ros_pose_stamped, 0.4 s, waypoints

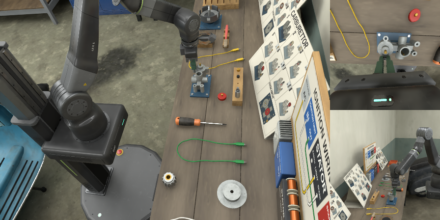R 452 317 918, 0 0 -100, 13 -99 0, 8. Base. Camera 635 -521 1732, -25 57 -78, 97 19 -18
pose: {position: {x: 0.4521, y: 0.3173, z: 0.9176}, orientation: {x: -0.998, y: -0.065, z: -0.001, w: 0.000}}
gripper: {position: 0.0076}
base: {forward: 0.0000, left: 0.0000, turn_left: 0.000}

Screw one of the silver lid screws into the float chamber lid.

pose: {position: {x: 0.4524, y: 0.3169, z: 0.9178}, orientation: {x: -0.959, y: 0.285, z: 0.000, w: -0.001}}
gripper: {position: 0.0231}
base: {forward: -0.0001, left: 0.0001, turn_left: 0.000}
